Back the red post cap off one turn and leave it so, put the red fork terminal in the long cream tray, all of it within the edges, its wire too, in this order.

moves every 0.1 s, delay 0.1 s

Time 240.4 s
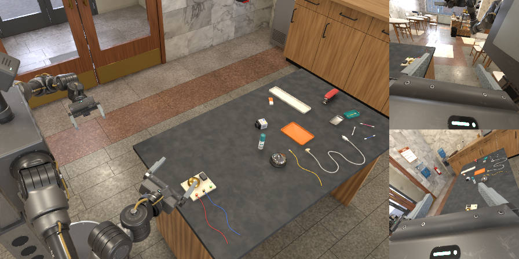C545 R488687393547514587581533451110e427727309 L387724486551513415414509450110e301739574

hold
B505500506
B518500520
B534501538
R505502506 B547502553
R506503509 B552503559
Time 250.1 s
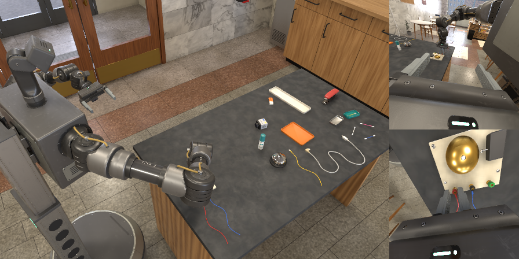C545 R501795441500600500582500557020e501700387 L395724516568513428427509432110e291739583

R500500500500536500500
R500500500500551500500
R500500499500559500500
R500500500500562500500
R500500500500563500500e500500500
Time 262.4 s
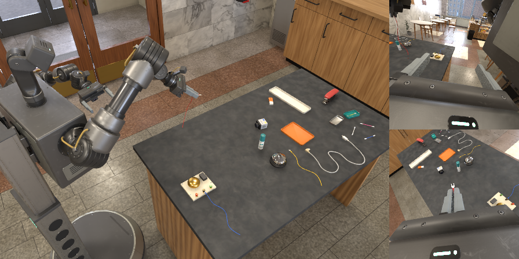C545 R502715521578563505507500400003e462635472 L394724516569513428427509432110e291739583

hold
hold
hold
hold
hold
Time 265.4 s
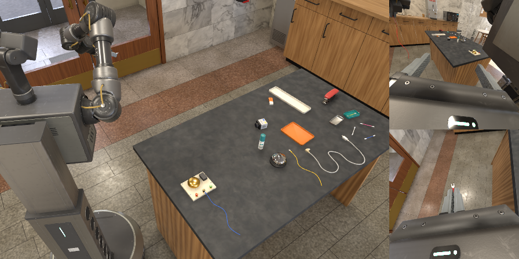C545 R387715611544563564583500443003e400635549 L324724524599513509508509401110e207738484

B500501573
B499501568
B499501564
R502499500 B499501557
B500501552
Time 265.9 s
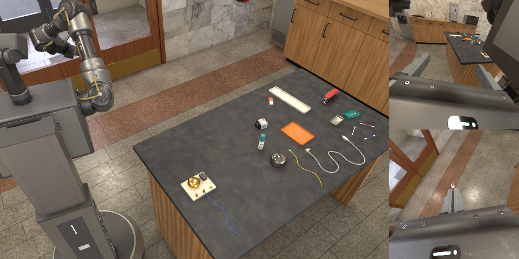C545 R343715615526563573594500467003e372635558 L305724514593513534533509406110e202739445

B499501545
B499501536
R501500500 B499501528
R502500500 B500501520
L501500501 B500501513
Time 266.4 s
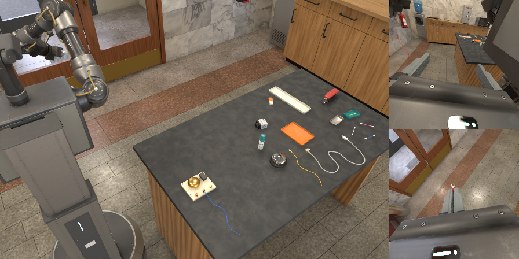C545 R318714611515563576598500481003e355635560 L295724506587513548547509412110e204738423

R502500501 L501500501
B502501498
B505501494
B509501490
B513501485
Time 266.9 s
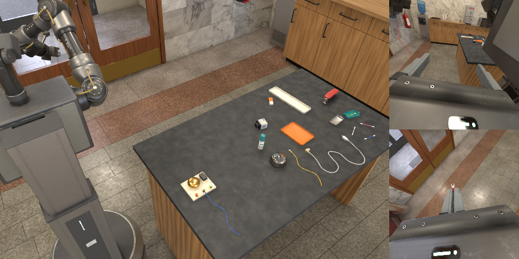C545 R315714612513563577599500483003e352635562 L294724506586513550549509413110e204739422

R499501501 B517500480
R500501501500501500500 L500500502 B521500475
B524500472
B528500468
R500500501 B532499462
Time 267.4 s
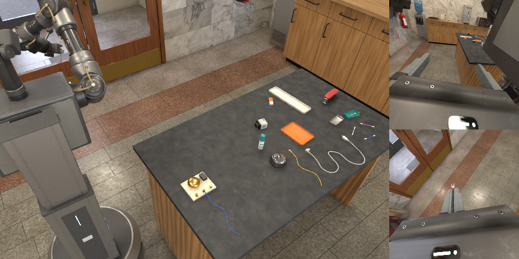C545 R317714621517563576598500478003e352635568 L292724516588513546545509411110e198739435

B536498457
B539498455
B542498455
R501500500 B546497452
B548496450
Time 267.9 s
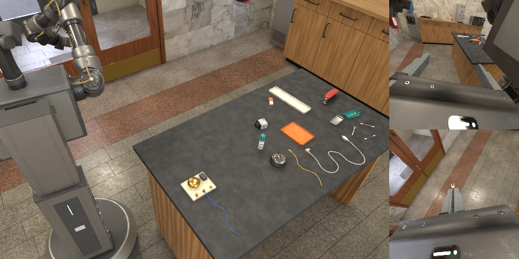C545 R329714642527563573594500466003e358635587 L290724541593513534533509406110e186739478

B551496449
B555496448
R501501501 B558495447
B559495446
B562495446
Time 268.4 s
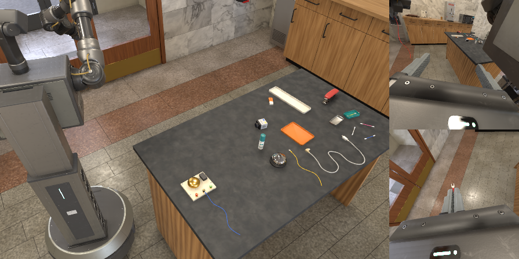C545 R349714663538563568587500451003e367635603 L293724571598513518517509402110e181739521

B564495447
B566495445
B568495443
B571495441
B572495441
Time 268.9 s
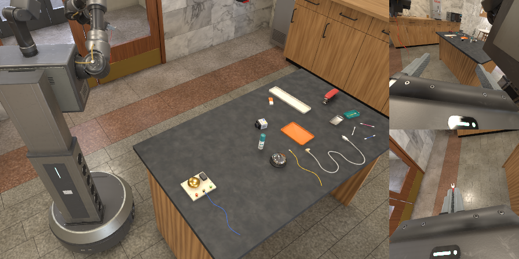C545 R378714688552562558575500434003e383635626 L304724610599513497496509400110e184739584

B574495439
B575494437
B575494436
B577494435
B579494436
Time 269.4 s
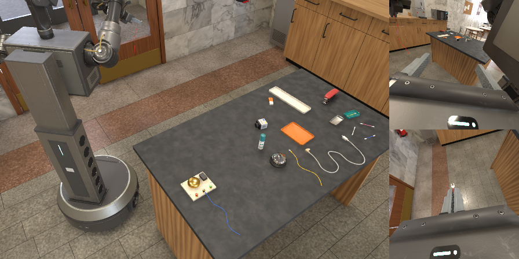C545 R415715710564563545557500418003e406635647 L326724650596513474473509404110e203739653

B580494434
B579495435
B579495435
B579495434
B581494432
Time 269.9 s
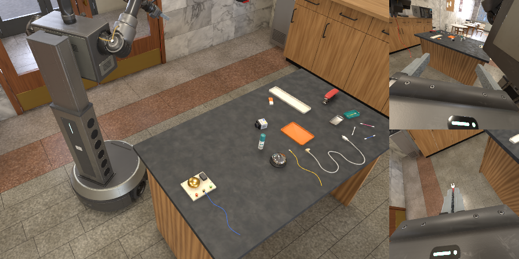C545 R460715723573563527536500407003e436635664 L359725687587513452450509414110e240739720

B580495434
B579495436
R500499498 B580495434
B578495435
B576495437
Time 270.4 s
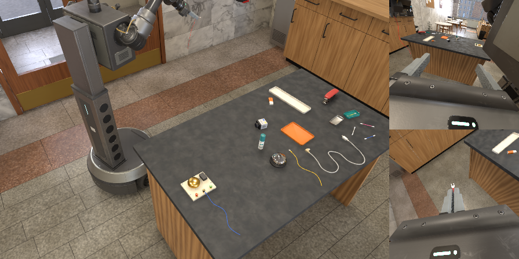C545 R508715723578563508510500401003e469635673 L400724715571513431430509429110e294739777

B576496437
B576496437
B573496439
B572496438
B570496442
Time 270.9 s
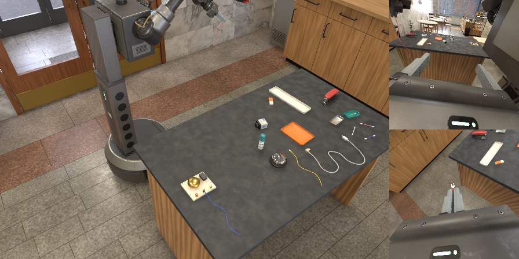C545 R551715713577563489486500401003e502635673 L445724730553513416415509448110e356739816

B570496442
B566497444
B564497446
B563497447
B561497449
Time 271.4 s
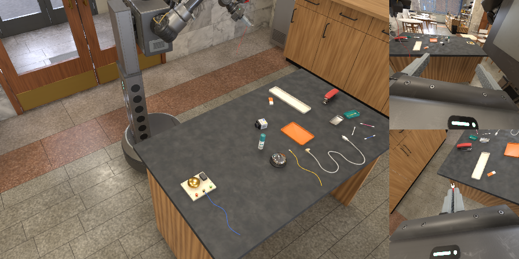C545 R587715695573563473466500406003e530635667 L487724735534513407406509467110e418739837

B557498452
B555498453
B552498455
R499499500 B550498457
B546498461
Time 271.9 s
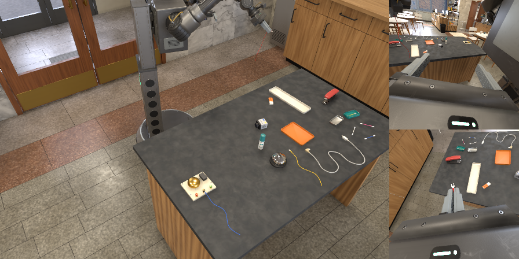C545 R613715675567563461449500414003e553635657 L522724732517513402402509484110e473739845

B543498463
B539499467
R498499500 B536499471
B532499473
B529499475
